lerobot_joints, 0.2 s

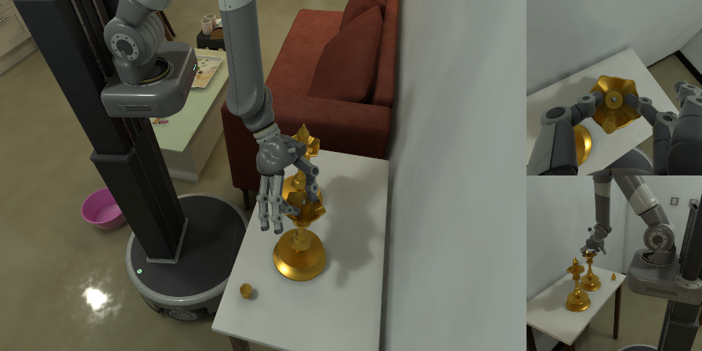R joints 6 33 -27 137 4 -30 121, 496 -304 989, 47 -44 -77, -69 -73 0, 37, tips 0 -32 175, 30 105 171, 0 28 178, -30 106 171. Torso joints 874. Base. Camera 467 -830 1672, -8 66 -74, 100 8 -4
{"j1.pos": 5.7, "j2.pos": 33.2, "j3.pos": -26.5, "j4.pos": 136.7, "j5.pos": 3.8, "j6.pos": -29.6, "j7.pos": 121.4, "grip.pos": 24, "thumb_x.pos": 0.0, "thumb_y.pos": -31.7, "thumb_z.pos": 175.5, "index_x.pos": 30.3, "index_y.pos": 104.9, "index_z.pos": 170.6, "middle_x.pos": 0.0, "middle_y.pos": 28.4, "middle_z.pos": 177.5, "ring_x.pos": -30.3, "ring_y.pos": 105.5, "ring_z.pos": 170.7, "t1.pos": 874.2, "forward.pos": 0.0, "left.pos": 0.0, "turn_left.pos": 0.0}

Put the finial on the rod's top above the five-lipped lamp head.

{"j1.pos": 5.4, "j2.pos": 32.8, "j3.pos": -26.7, "j4.pos": 137.0, "j5.pos": 3.9, "j6.pos": -29.4, "j7.pos": 121.2, "grip.pos": 28, "thumb_x.pos": 0.0, "thumb_y.pos": -35.7, "thumb_z.pos": 175.5, "index_x.pos": 30.3, "index_y.pos": 121.9, "index_z.pos": 159.6, "middle_x.pos": 0.0, "middle_y.pos": 33.4, "middle_z.pos": 177.5, "ring_x.pos": -30.3, "ring_y.pos": 120.5, "ring_z.pos": 159.7, "t1.pos": 874.2, "forward.pos": 0.1, "left.pos": 0.0, "turn_left.pos": 0.0}
